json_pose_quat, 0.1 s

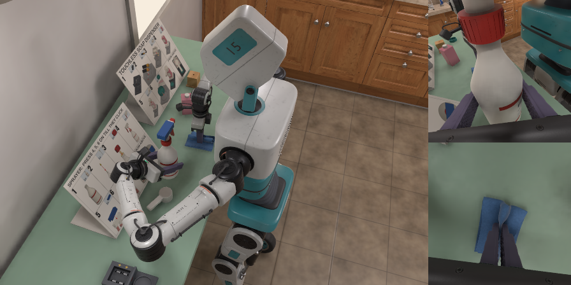R 304 -146 16, 0 -1 -100, 18 -98 1, 5. L 315 103 160, -30 -80 -52, -94 35 0, 73. Base. Camera -166 994 1457, 22 -61 -76, -93 -37 3
{"right": {"position": [0.304, -0.146, 0.016], "rotation": [0.005, 0.996, 0.089, 0.000], "gripper": 0.005}, "left": {"position": [0.315, 0.103, 0.160], "rotation": [0.404, 0.497, -0.716, 0.279], "gripper": 0.073}, "base": [0.000, 0.000, 0.000]}

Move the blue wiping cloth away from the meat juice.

{"right": {"position": [0.299, -0.121, 0.013], "rotation": [0.002, 0.996, 0.089, -0.001], "gripper": 0.000}, "left": {"position": [0.316, 0.103, 0.161], "gripper": 0.063}}
